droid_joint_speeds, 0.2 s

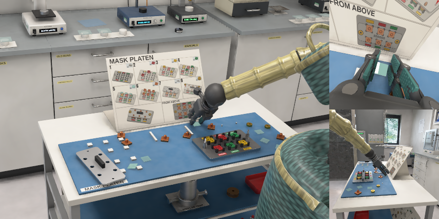R joints 119 33 47 105 -118 -53 -86, 876 -164 38, 64 -10 -76, -16 -99 0, 29. Torso joints 572. Camera -551 823 963, 77 -45 -46, -48 -88 6

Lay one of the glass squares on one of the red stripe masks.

[0.09, 0.06, 0.06, 0.07, 0.09, -0.08, -0.08, 0.82, 0.006]
